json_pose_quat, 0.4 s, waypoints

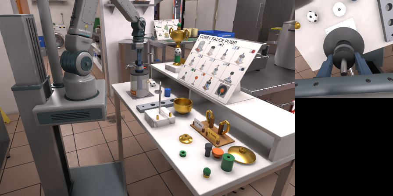R 385 283 223, 0 0 -100, -6 -100 0, 48. Base. Camera 211 -935 527, 17 90 -41, 98 -18 0
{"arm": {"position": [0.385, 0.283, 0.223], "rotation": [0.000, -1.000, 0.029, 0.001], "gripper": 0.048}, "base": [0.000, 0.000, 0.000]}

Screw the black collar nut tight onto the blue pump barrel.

{"arm": {"position": [0.387, 0.282, 0.222], "rotation": [0.001, -0.890, 0.456, 0.001], "gripper": 0.038}, "base": [0.000, 0.000, -0.001]}
